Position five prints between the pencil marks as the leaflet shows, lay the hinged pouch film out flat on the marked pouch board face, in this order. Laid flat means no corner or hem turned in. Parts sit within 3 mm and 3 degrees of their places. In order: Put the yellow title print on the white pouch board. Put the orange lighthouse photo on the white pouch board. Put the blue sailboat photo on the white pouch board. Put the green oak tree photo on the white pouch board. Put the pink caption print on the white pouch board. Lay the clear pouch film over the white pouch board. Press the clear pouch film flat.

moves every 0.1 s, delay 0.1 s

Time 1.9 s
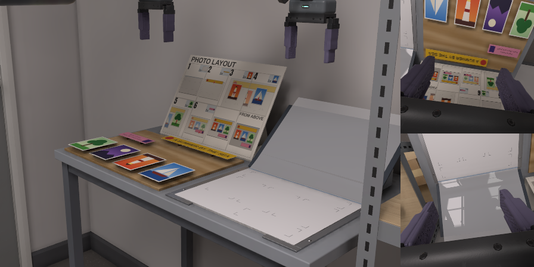C516 R564541537500600500431500572094e525436483 L471536604500600500431500573094e417413623

hold
R500497500 L500497500
R500491500e500491500 L500491500e500491500
R500486500e500485500 L500486500e501485500
R501486500e501485501 L501486500e502486500
R500493500 L500493500e501492500
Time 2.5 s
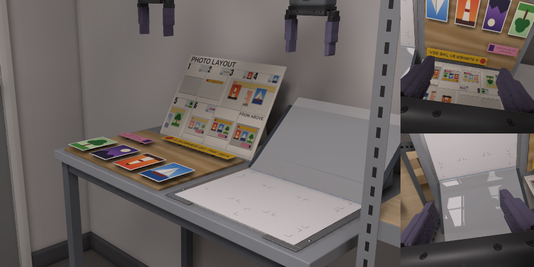C516 R564536538500600500431500572094e525432483 L472531604500600500431500572094e417410623

hold
hold
hold
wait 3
R500501499
R501504498501499500500
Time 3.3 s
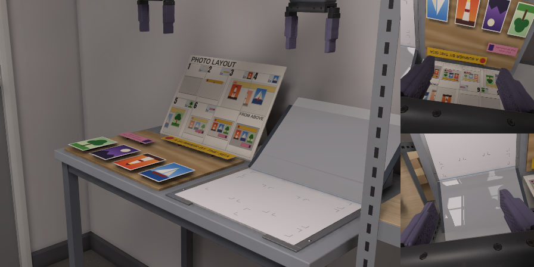C516 R564535538500600500431500572094e525430483 L472530604500600500431500573094e417408623

R502507496502497499500
R502509495503497499500
R502511494504497499500
R502513493505496498500e500514481
R502515493505495497500e500517479
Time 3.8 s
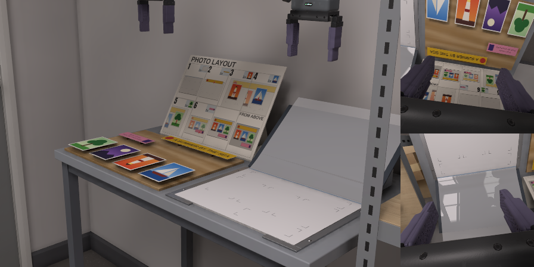C516 R565540535502600505427498569094e525433479 L472530604500600500431500573094e417408623

R502518492505494497500e499518478
R502520491506494496500e497519477
R500522490507494496500e495521474
R499522491507494495500e494524473
R499523491507495494500e492528471
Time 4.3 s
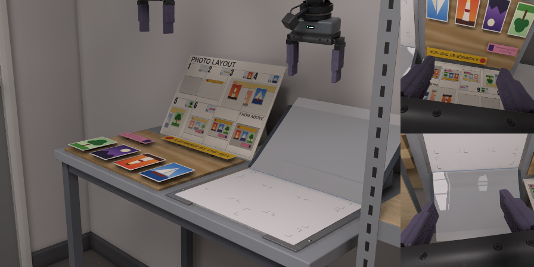C516 R566549531506599516421495561094e525443466 L472530604500600500431500573094e417408623

R498525491507495493500e490528472
R496526490507495493500e487530471
R495526491507496492500e484534470
R493526491506497491500
R491526491505498491500
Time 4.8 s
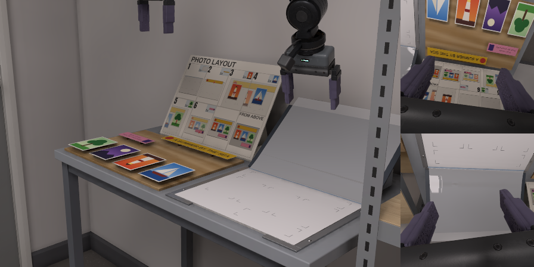C516 R564563526516594530415498552094e519459450 L472530604500600500431500573094e417408623

R489525492505499490500
R488525492504500490500
R485524491502501491500e469537479
R485523491501502491500e465539481
R482522491500503491500e462539484
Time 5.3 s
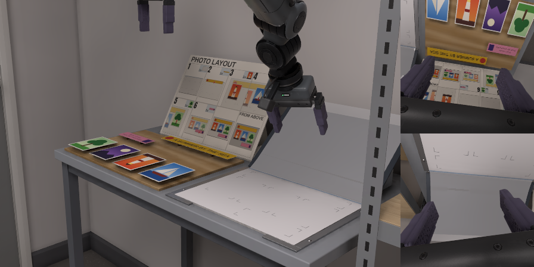C516 R557578520534586537415511551094e504480436 L472530604500600500431500572094e417408623

R479521491499504492500e459538487
R478520491498505493500e457537491
R475520491496506495500e456537495
R473518492495507496500e455535499
R471516493495507498500e453532502
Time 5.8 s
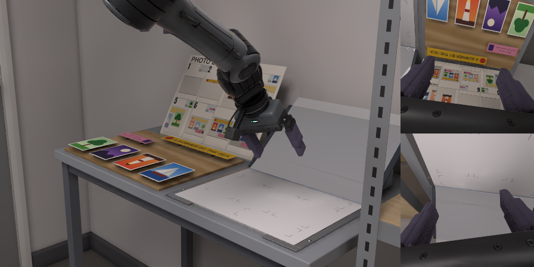C516 R545590515548583529422524558094e481501430 L472530604500600500431500572094e417408623

R469516492494507500500e453530505
R467515493493507502500e453528509
R464513495493507504500e454525512
R464511497494507505500e455522515
R463511498494506507500e456520517
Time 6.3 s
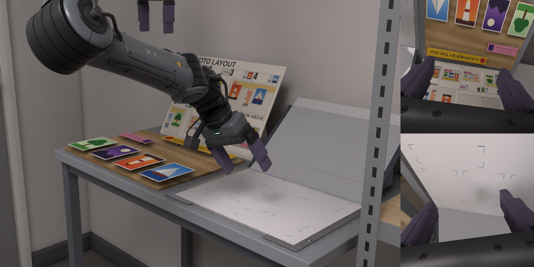C516 R527597511548587513430529565094e456517433 L472530604500600500431500572094e417408623

R461510500495506508500e459517519
R461507502495505509500e461515520
R461505503496504510500e463512521
R463504506497504511500e466510522
R465503507498503511500e470508522
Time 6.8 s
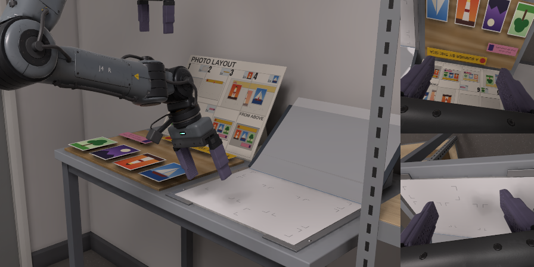C516 R505602512533594501431523569094e432526443 L471530604500600500431500573094e417408623

R467501508499503510500e472506521
R468500508499502510500e474505521
R470499509500501510500
R474497509500501509500
R476497508500501509500
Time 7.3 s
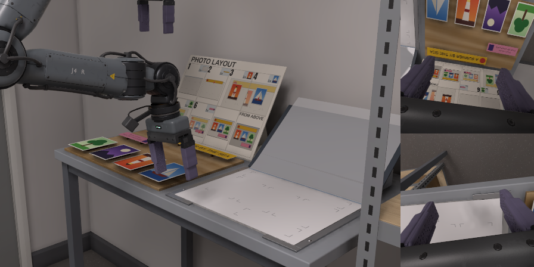C516 R487602516514599498431511571094e416529455 L471530604500600500431500573094e417408623

R480497508501501508500
R483498508501501506500e488501513
R487498506501501505500e495500506
R491498504501500503500e495500505
R493499504501500502500e496500504
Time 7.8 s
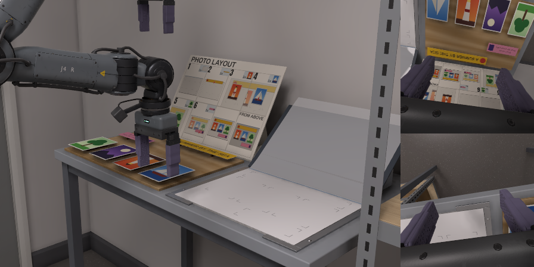C516 R478600520502600500431501572094e409530462 L472530604500600500431500573094e417408623

Re499500502
R500499500
hold
hold
hold
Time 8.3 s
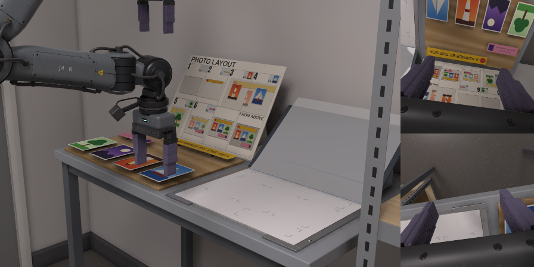C516 R476600520500600500431500572094e408530463 L472530604500600500431500572094e417408623

B501495499
B504487496
B508476494
B511466491
B513458489
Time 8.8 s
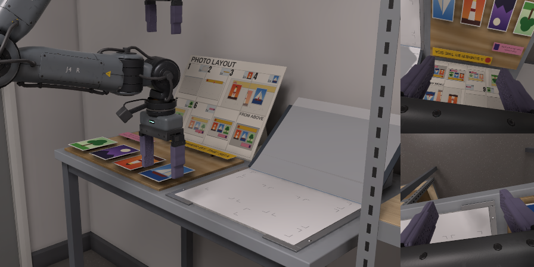C516 R481600517500600500432500573094e412530460 L477530601500600500432500573094e423408620

B515451487
R500500500 B517445485
B519441484
B519438484
R500500500500500501500 B519437484
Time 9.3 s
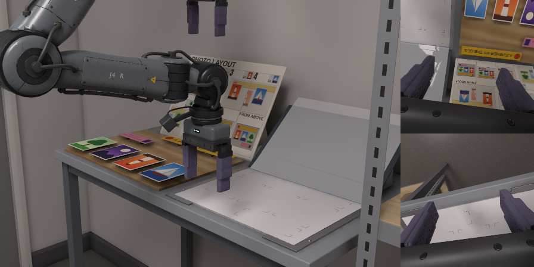C516 R508600496501600500436500577094e434530445 L509530580500600500436500577094e453408604

B519438484
B518441484
B517445485
B515451487
B513459489
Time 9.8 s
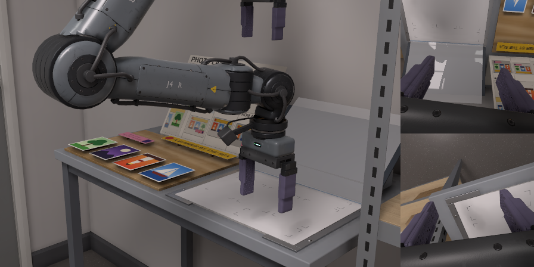C516 R533600474500600500440500580094e458530427 L539530557500600500441500580094e487408583

B511467491
B508476493
B504486496
hold
hold
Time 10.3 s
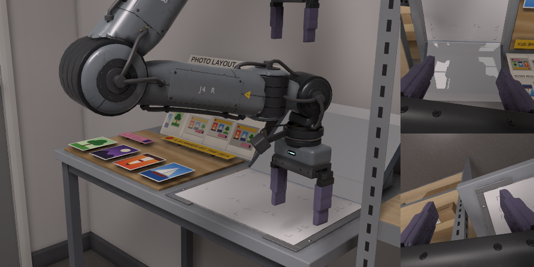C516 R547600461500600500443500582094e469530417 L555530545500600500443500582094e504408571

hold
hold
hold
hold
hold
L500500499499499500500
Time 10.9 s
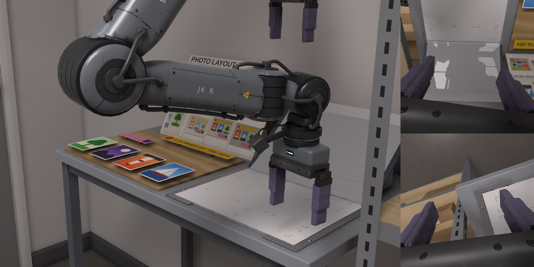C516 R546600462500600500443500582094e469530416 L554530545500600500443500582094e504408572

L501501496498497500500
L501503493497494499500
L502504490496491499500e503509512
L502505488494488500500e504513517
L504505486493485500500e504516520
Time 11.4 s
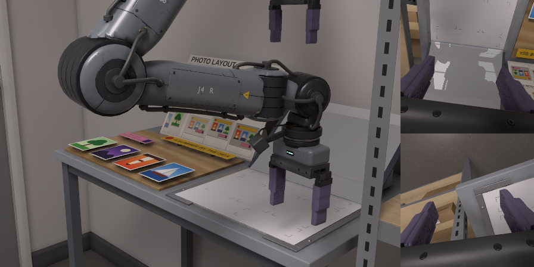C516 R546600462500600500443500582094e469530416 L555531541501600495434505575094e504410575

L504505484492481500500e504519522
L505505482490478500500e503522525
L506505482489475501500e503526528
L507505484488472503500e502530530
L508504486487469504500e499534531
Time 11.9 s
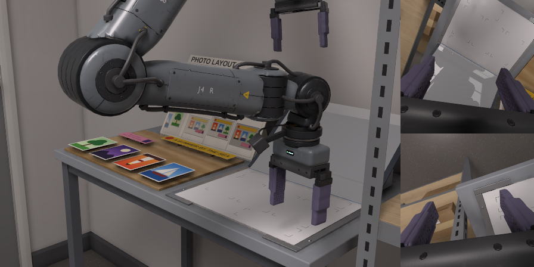C516 R546600462500600500443500582094e469530416 L558534532506597478410515540094e506421588

L509504490486467505500e496538532
L510504494485464507500e494541532
L511505499485461509500e491544531
L511507505485458511500e487547530
L510510511484456513500e482548529
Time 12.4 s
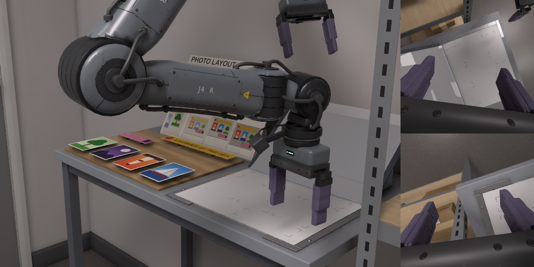C516 R546600462500600500443500582094e469530416 L564537529516590459405503469094e504443605

L509513518484455515500e478550527
L506517526485454517500e475550524
L503521533486453518500e469549521
L498526539486452519500e466545518
L492531544486451520500e462543515
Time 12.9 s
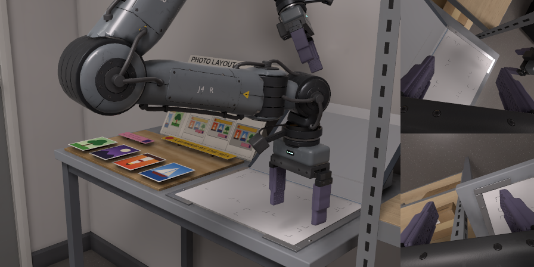C516 R546600462500600500443500582094e469530416 L567544540528584454459467415094e491470619

L486534548488451521500e459541512
L479537551489452521500e458536508
L472540552490453521500e456531506
L464541553492454521500e456526504
L459540553494455520500e456521502
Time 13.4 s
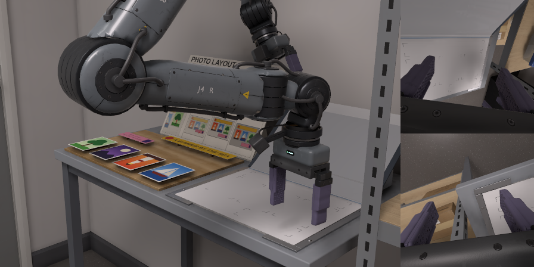C516 R546600462500600500443500582094e469530417 L555566570534587465563451439094e468491624

L454537551496457519500e457516500
L450535549498459518500e459512499
L447532546499462517500e462508498
L447527542500465515500e465504498
L447522539502468514500e468502497
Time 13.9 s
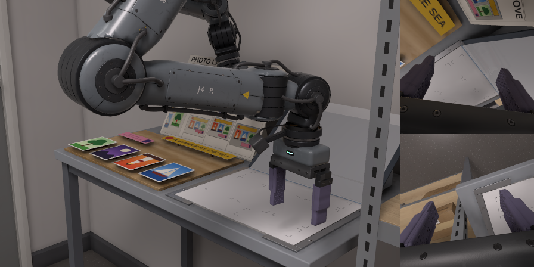C516 R546600462500600500443500582094e469530417 L527585597523596482597479510094e444499624

L449519535503471513500e472500497
L453515530504474511500e476497497
L457511526504477510500e479496498
L462508522504481508500e483496498
L469506518503485507500e486497498
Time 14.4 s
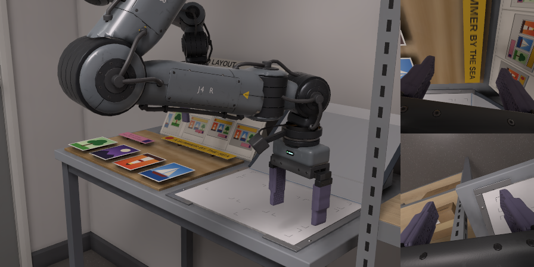C516 R546600462500600500443500582094e469530417 L501594614507600495582497557094e429498622

L476504514503488505500e490497499
L483502510502492504500e493498499
L489501506501496502500
L496500503501498501500
hold
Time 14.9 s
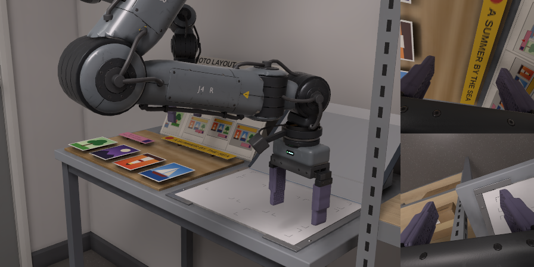C516 R546600462500600500443500582094e469530416 L490596620500600500572500570094e423497622

hold
hold
L503506500500500500497
L508512501
L512518502500501500500
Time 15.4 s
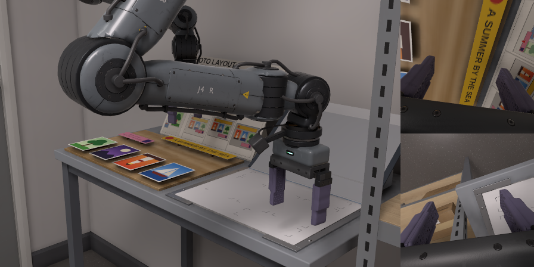C516 R546600462500600500443500582094e469530416 L491597620500600500571500570094e424498621

L515523503
L515525503500501500497
L512525502
L508523502500501499497
L505520501
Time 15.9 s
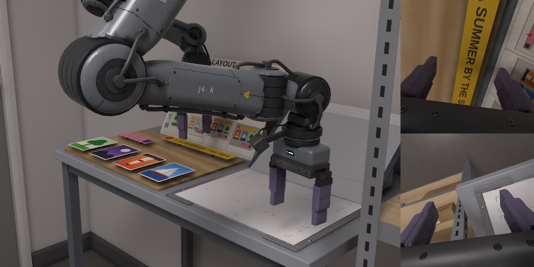C516 R546600462500600500443500582094e470530416 L498609621500600500572501569088e432506619

L503516501500500500497
L502513500
L500509500501500500497
L499506500
L500503500500500500497
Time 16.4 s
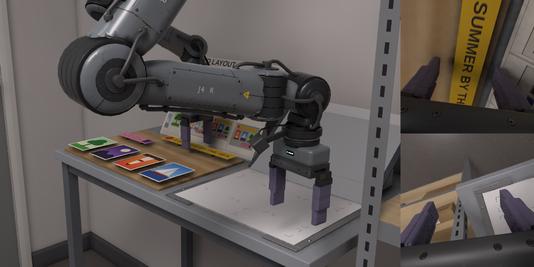C516 R546600462500600500443500582094e469530416 L500618622500600500573500568079e435511617

L500501500
L500500500500500500497
hold
L500500500500500500497
L500501500
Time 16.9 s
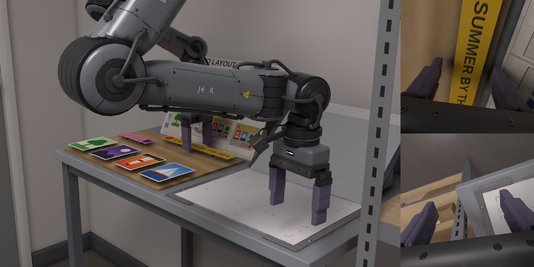C516 R546600462500600500443500582094e469530416 L500618622500600500573500568070e436511617

L500501500500500500497
hold
L500500500500500500497
hold
L500500500500500500497
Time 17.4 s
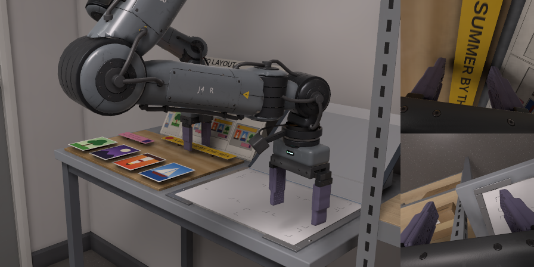C516 R546600462500600500443500582094e469530416 L500619622500600500573500568064e436511617

hold
L500500500500500500497
hold
L500500500500500500497
hold
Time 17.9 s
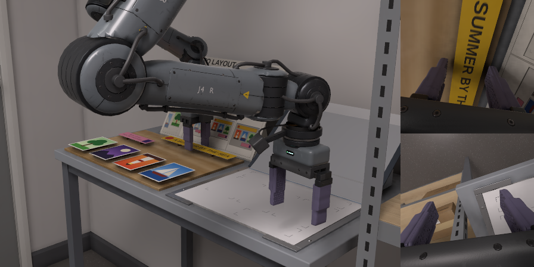C516 R546600462500600500443500582094e469530416 L500619622500600500573500568055e436511617

L500500500500500500497
hold
L500500500500500500497
hold
L500499500500500500497
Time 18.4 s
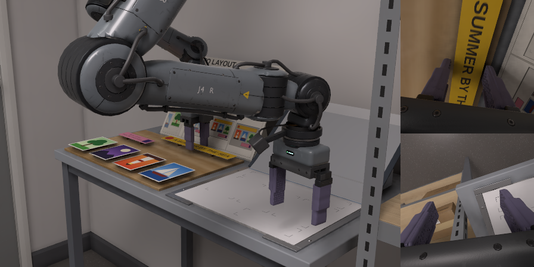C516 R546600462500600500443500582094e469530416 L500619622500600500573500569049e436511617

hold
L500500500500500500497
hold
L500500500500500500497
hold
L500500500500500500497
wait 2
L500492500
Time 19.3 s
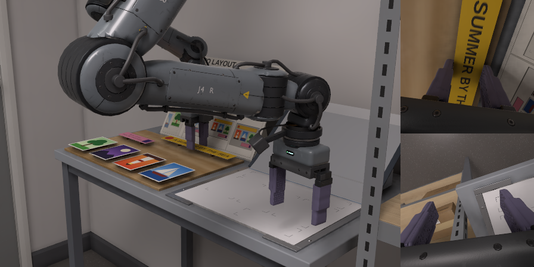C516 R546600462500600500443500582094e469530416 L500618622500600500573500569042e436511617

L501483498
L508475490
L516472478
L525479466
L531490457
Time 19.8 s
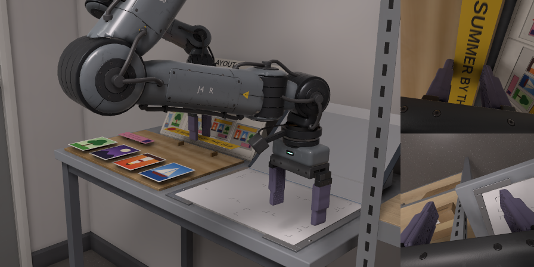C516 R546600462500600500443500582094e469530416 L502610618500600500573500569041e436509618

L534498451
L535500452e539514490
L535501452e546503494
L535501453e550498494
L534501453e551498490
